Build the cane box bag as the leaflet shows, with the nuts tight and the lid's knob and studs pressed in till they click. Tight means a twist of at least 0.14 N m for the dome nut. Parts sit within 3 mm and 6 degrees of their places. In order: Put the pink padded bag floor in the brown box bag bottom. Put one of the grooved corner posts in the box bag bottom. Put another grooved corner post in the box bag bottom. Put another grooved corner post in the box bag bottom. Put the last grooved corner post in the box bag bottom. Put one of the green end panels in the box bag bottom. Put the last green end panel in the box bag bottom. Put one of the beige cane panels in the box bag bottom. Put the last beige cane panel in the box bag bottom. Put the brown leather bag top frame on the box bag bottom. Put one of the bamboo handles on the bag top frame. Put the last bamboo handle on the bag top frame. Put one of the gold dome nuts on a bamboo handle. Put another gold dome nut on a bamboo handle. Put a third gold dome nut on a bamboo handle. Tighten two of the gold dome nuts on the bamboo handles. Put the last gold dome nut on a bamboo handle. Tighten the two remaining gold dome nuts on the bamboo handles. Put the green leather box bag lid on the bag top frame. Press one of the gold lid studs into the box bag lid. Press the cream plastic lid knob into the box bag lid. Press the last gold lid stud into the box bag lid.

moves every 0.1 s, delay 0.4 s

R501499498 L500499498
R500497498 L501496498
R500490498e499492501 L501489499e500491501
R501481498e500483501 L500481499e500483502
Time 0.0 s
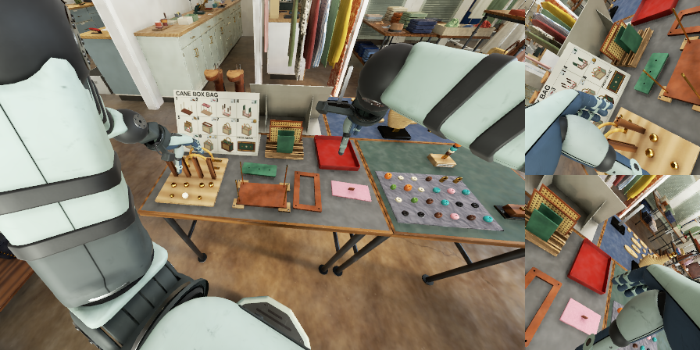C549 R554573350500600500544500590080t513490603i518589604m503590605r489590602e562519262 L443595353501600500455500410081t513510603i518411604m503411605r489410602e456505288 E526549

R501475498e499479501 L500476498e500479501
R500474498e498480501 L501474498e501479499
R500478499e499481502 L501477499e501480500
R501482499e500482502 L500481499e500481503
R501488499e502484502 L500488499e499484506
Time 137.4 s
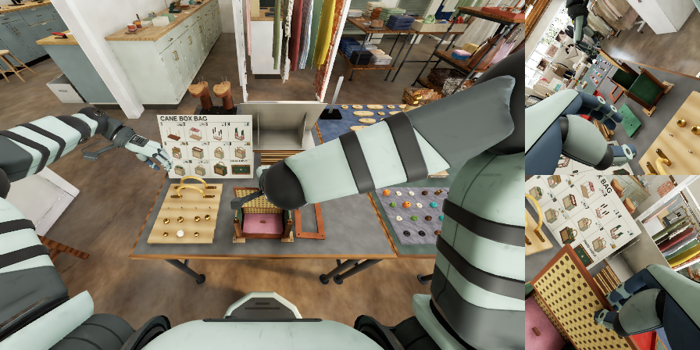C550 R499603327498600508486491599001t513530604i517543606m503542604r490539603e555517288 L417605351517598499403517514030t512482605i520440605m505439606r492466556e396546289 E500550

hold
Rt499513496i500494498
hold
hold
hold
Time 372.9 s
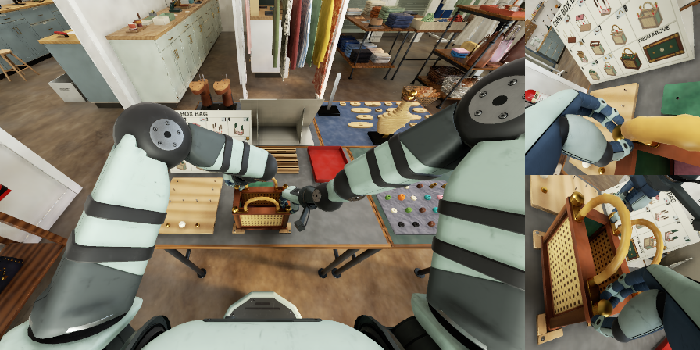C551 R520632328500600500435500576018t513524604i520555606m505555605r492534555e559520290 L476632350501600500578499437017t513474604i520446605m505445605r492466554e461538302 E500550

R498498499500541500500t504517494i499491497m499494498r500500498e473505506 L498499499500541500500t499489496i499505498r500500498
R498498500501541499500t505517494r500500498e471510510 L498499499500541499500t499486495i499506498m500508497r500500498
R498498500501542499500t505518494i498490497r500500498e470516513 L498499499500541499500t499484494i499507498m500509497r500500498
R498498500501545500500m500494498r500500498e464514508 L498499499500544500500r500499498
R498498501501549500500 L499499499500548500500
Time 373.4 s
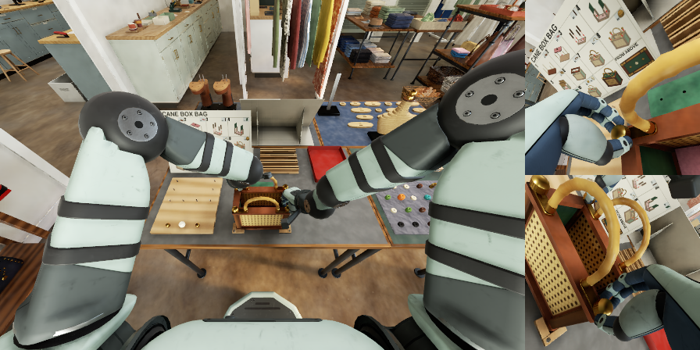C551 R520632328500600499473501596013t510527604i520554605m505553604r492534552e554520290 L476633350500600499542499409014t514473604i519447605m505445605r492466551e455534301 E500550

R498498500501551499500t506517494i499491497m500495498r500501498 L498500499500550499500
R499499500500551499500t506515495i499493498m500496498 L499500500500550499500r499499499
R499499500500534500500t506513496 L499499500500534499500
Rt506512496m500497498r500501499
Rt506511497i499493498m500496499
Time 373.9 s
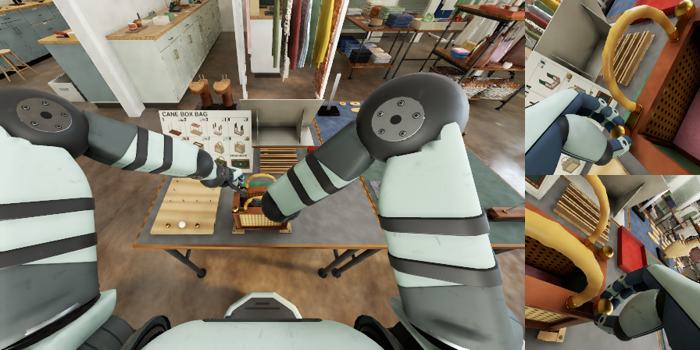C551 R520632328499600500554500584013t510527604i520553605m505552604r492534549e536526294 L476632350499600499461499408013t514472603i519447604m505445605r492465548e431531298 E500550

R500499498500501500500r500501499 Lt498488496i500505499m500508497
Rt506513496i498492498 Lt497491497i500503499m501506497
hold
Rt504509497i499493498 Lt498492498m500505498
R499499500500497500500t501503499i500497499m500499499 L500499499500498500500t500497499i500501500m499503500
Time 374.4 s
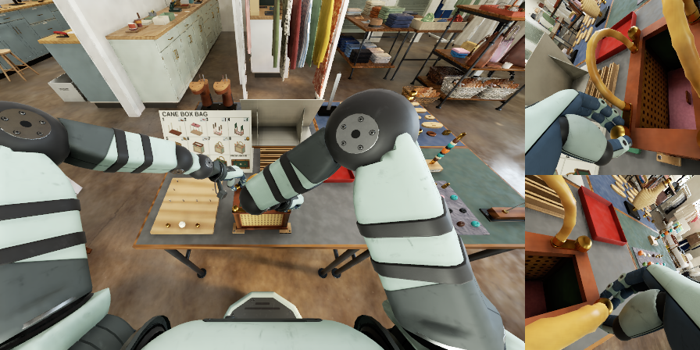C551 R520632328500600500582500557013t511527604i520554605m505553604r492536547e529530295 L476632350500600500428500430013t514472603i519447604m505445605r491464547e421535297 E500550

R499499500500493500500t499500500i501500500m500501500 L500499499500493500500t501500500i500500501m499500500
R500500499500477500500t500499500 L500500498500477501500t501500500i500499500
R500500499500459501500t500499500i500501500m500501500e523489499 L500500499500459501500t501501500i500499500m500500499
R501499499500452501500 L502498499500452500500i500499499m500499500
R503500499500452500500t500499500i500503500m500501500 L503498499501452500500t500501499
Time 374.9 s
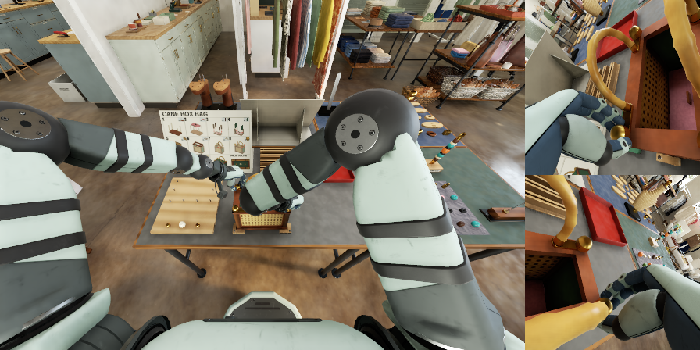C551 R520632328500600500581500559014t512527604i520555606m504553604r492536547e529530295 L476632350501600500430500428015t513473604i520447605m505444605r491464547e421535297 E500550

R502500499500454500500t500499500i500501500e543490499 L503499499501454501500
R502500499500457500500i500501500m500502500e538488493 L502499500500456500500i499500500
R501499499500459501500i500499500m501501500r500499502e534489491 L501499499500458500500t500502501i499498501r500501502
R499499499499460501500i500495500m501497500r500498509e531493493 L500499499500459500500t500503501i500501501m501503500r501502508
R499499500500460501500t501504499i499497499m501499500r500498508e524499497 L501500499500459500500i500503500m501504500
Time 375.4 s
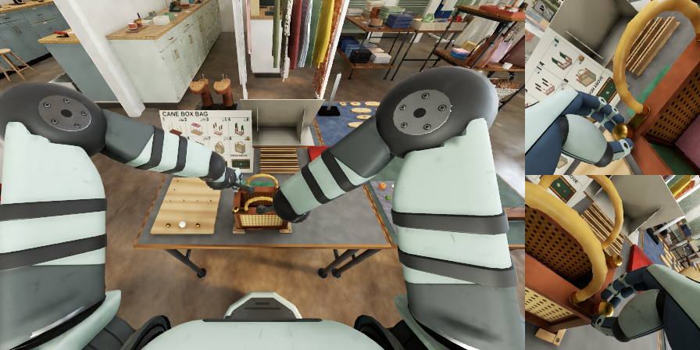C551 R520632328500600500516500599020t512524604i520557606m504555605r492536547e542525294 L476632350500600500500500400019t513475604i520444605m505443605r491464547e438530299 E500550

R500499500500461501500t501511498i499495499m500496499r500499504e517503500 L501500498500461500500t500499500i500501500m501500500
R500498500500476501500t502518494i499493497m500493497r500501498 L500500498500477501500t500489498i499504499m500503499r500500501
R499499500500496500500t501519494i499491497m499492497r500500498 L500500498500498500500t501482495i499506498m499507497r500500498
R498499499500518500500i499490497r500500498e489498500 L499499498500519500500t502481494i499509497m499510496
R498499499500534499500i498490497r500500498e484498500 L498499498500534500500m499511496r500500498
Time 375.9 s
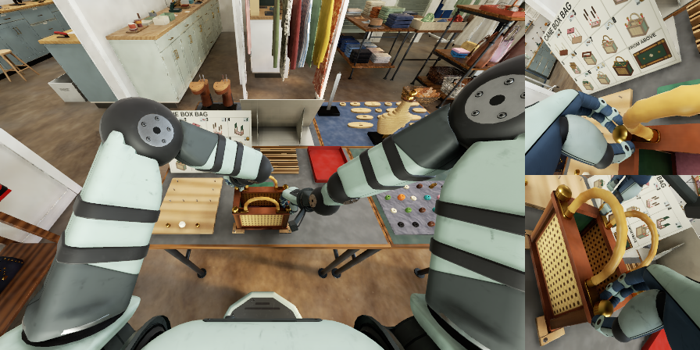C551 R520632328500600500443500582018t513524604i520554605m505555605r492534554e558520290 L476632350501600500571499430021t513479604i520445605m505445605r492466554e459536301 E500550

R498499500500540499500m500494498e478501503 L497499499500540500500t500486495i499508498r500500498
R499499500500540500500r500500498e472506506 L498499499500540500500r500500498
R499499500500540500500e471511510 L498499499500540500500t498485495m501508497r500500498
R499499500500542499500t503515495i499492498m500495498r500501498e470516512 L498499499500542499500t497484494r500500498
R499498501501546499500t503514495i499493498r500501498e463515508 L498500499500545499500
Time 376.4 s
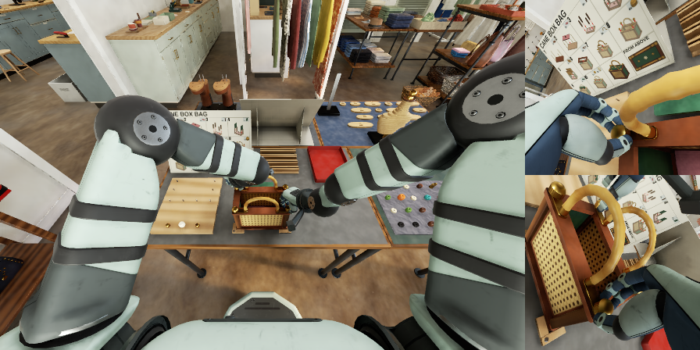C551 R520632327500600500461500592013t512527604i520554605m504553604r492534551e556520290 L476632350500600500554500416013t516472603i520447604m504446605r492466553e458535301 E500550

R499498501501549499500t504513496m500496498 L498500499500548500500t497485494i499506498r500500498e445508496
R499499500501551499500i499494498r500501498 L498500499500550500500
R500499499500549500500t503509498i499496499m500497499r500501499 L499500500500548499500t499489496i499505498m499507497
R500499499500529500500t501503500i500498500m500499500r500500501 L499500500500528499500t500496499i500502499m500502499r500500501
R501499499500503500500t500499500i500499500m500499500r500499501 L500499500500503500500t500501500i500499500m500499500
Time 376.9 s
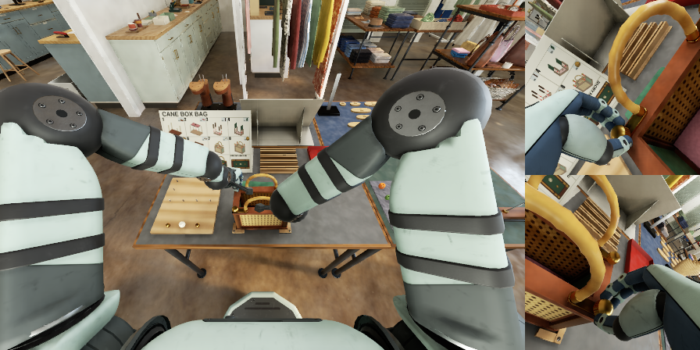C551 R520632328499600500539500592014t511527604i520553605m505553604r492535548e540525294 L476632350500600500476500403013t514472604i520448605m506445605r492466550e436531299 E500550

R501500498499477500500i500500499m500500499 L501499499500477501500
R501500498499459500500t500499500i500501500 L501499498500459501500t499501500i500499500m500499500
R501499499500452500500i500502500m500501500 L501499499500452500500i500499500m500499500
R502500499500451500500t500499499i500503500m500502500 L501499500500451500500t500501500i500499500m500498500
R502501499500453500500t500499499i500501500e545491500 L502499500501453500500i499500500m500499500
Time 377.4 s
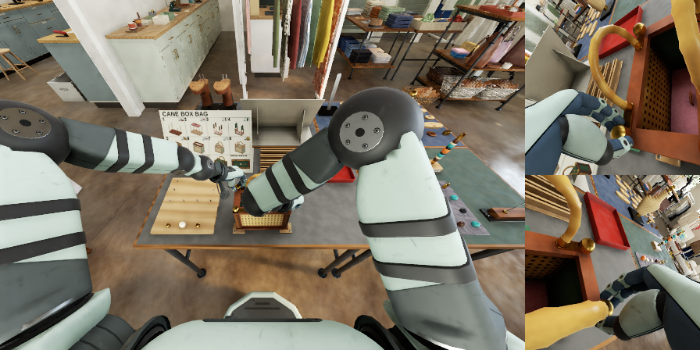C551 R520632328500600500576500565016t510525604i520554605m505554605r492535548e530530294 L476632350500600499437500423016t515474604i520446605m505444605r492466550e422534297 E500550

R502500499500457501500t500499499i500501500e539489494 L502499500501457500500
R501499499500460501500t502499500r500499504e534490491 L501499499500459500500t499502500i500499500r500500504
R499499499500460501500i500497501m501497501r500499507e531495493 L500499499500459500500i500503500m500504500r500500506
R499499500500459501500t502499501e524499497 L500500498500458500500m500505500
R500498501500462501500i499497500m501496500r500500504e516502501 L500500498500462500500
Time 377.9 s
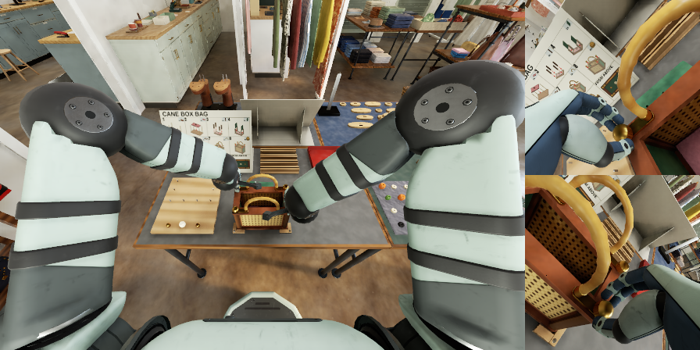C551 R520633328500600500498500600021t511523604i520556605m505557605r492535548e546523293 L476632350500600500518500402020t514476604i520444605m505442605r492466550e444531299 E500550

R500498500500479500500t501506499i499497499m500498499r500500501 L500500499500479500500t500495499i500500499m500501499
R499499499500499500500t501513497i499494498m499496498r500500498 L500500498500500500500t501488498i499504499m499504498r500500498
R498500498500519500500t502520494i499491497m499493497e491499500 L499499497500521500500t501482495i499507498m499507497
R498499498500534500500t501516495m500495498e485499501 L498499498500535500500t501484495i499508498m499508497
R498499498500540500500t503517495i498491497m500495498r500500498e478502503 L498499499500540500500t500485495i499509497m500510496r500500498
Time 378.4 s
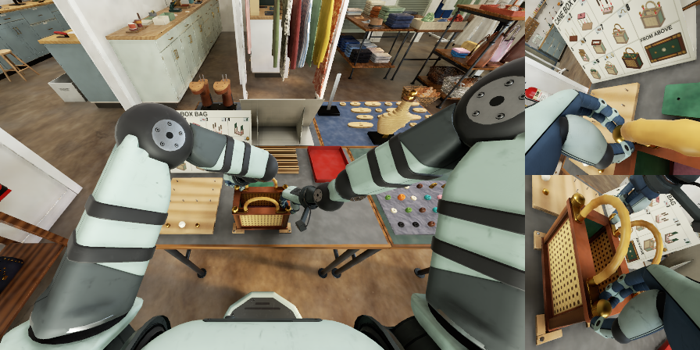C551 R520632328500600500434499575019t513522605i520554606m506554605r492534555e559520290 L476632350501600500579500438019t513478604i520446605m506445606r492466556e462538301 E500550

R498499499500541500500t504516495i498490497r500500498e472507507 L498499499500540500500i499509497m500510496r500500498
R498499500500541499500t505514495i498491497r500500498e471512510 L498499499500540500500t499485494r500500498e457493498
R498499500501542499500t505512496i499492497m500496498r500500498e469516512 L498499499500542500500t499484494r500500498
R498498500501546500500t505511497i499494498m500497499r500500498 L498499499500546499500
R498498501501549500500t504510497m500498499r500500498e460513503 L498499500500548499500r500500498
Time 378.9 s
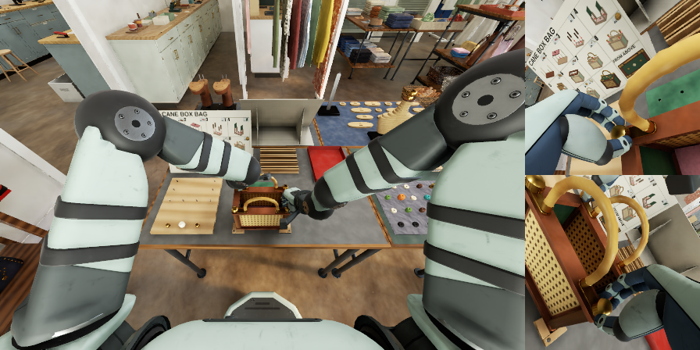C551 R520632327499600500477500597013t511527604i520553605m505551604r492534552e553520290 L476632350500600499539499408013t514472604i520448605m505445605r492466553e454533300 E500550

R498498501501552499500r500501498 L498500500500551499500
R498499500501548500500t505510497r500501498 L499500500500548499500r500500498
R498499500501529500500 L499499500501529499500
R499499500500511500500 L500499500501510500500
Rt506512497i499492498m500495498r500501499 L500499499t499484494r500499499
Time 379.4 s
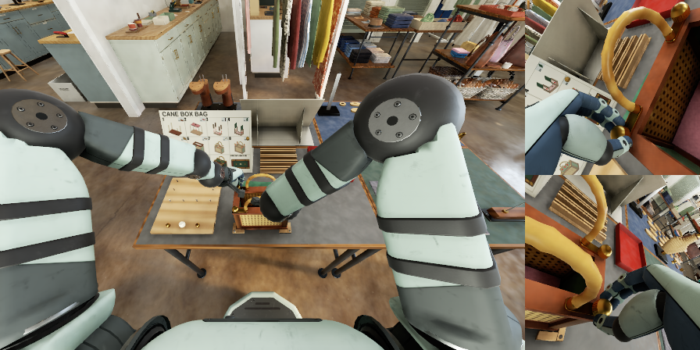C551 R521632328500600500557500582013t511526604i520553605m505552604r492534549e536526294 L476633350500600499457499410013t514472604i520448604m505446605r492466550e429532298 E500550

Rt505513496i498491497 Lt498487495i499506498m500508497
Rt504510497i499494498m500496498 Lt498493498i499503499m500504499
R498499499500497500500t501503499i500498499m500499499 L499499499500497500500t500498500i500501500m500502500r500501500
R499499499500490500500t500499500i500501500m500501500r500499501 L500499499500490500500t501500500i500499500m500500499
R499499500500473501500m500501500 L500500499500473500500t501500500m500500499
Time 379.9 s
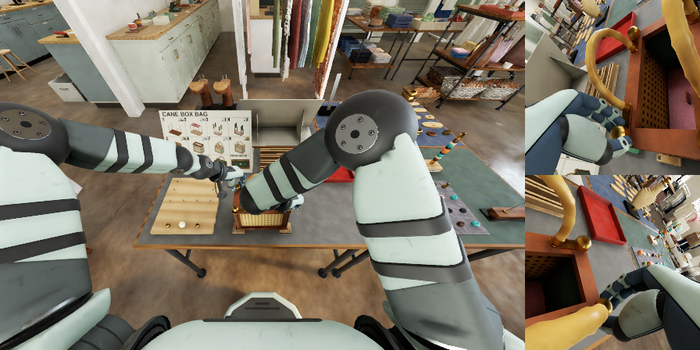C551 R520632328500600500583500556013t512526604i520553605m505552604r492535547e529531295 L476632350500600500428500430013t514472604i520448604m505446605r492465548e421535297 E500550

R500500500500458501500t500499500m500501500 L500500499500457500500t500500499i500499500m500500499
R501499499500452500500t500499500i500501500m500501500 L501498499500452501500t500501500m500499500
R502500498500451500500t500499500i500502500 L502498499500452501500i499500499m500498500
R502500498500454501500e544491499 L503499499500454500500t500501500i499501499m500499500
R502500499500457501500e538489493 L502499499501456500500
